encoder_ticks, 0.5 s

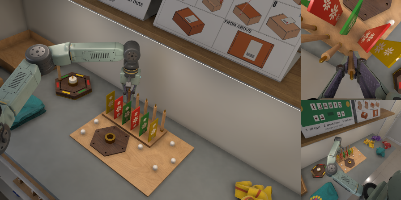R joints -28 103 89 76 78 94 98, 816 -110 97, 0 0 -100, -55 83 0, 11. Torso joints 611. Base. Camera -28 -775 1025, 63 41 -66, 61 -79 9
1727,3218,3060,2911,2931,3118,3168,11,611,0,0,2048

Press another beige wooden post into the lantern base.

1694,3263,3025,2885,2898,3168,3187,0,611,0,0,2048
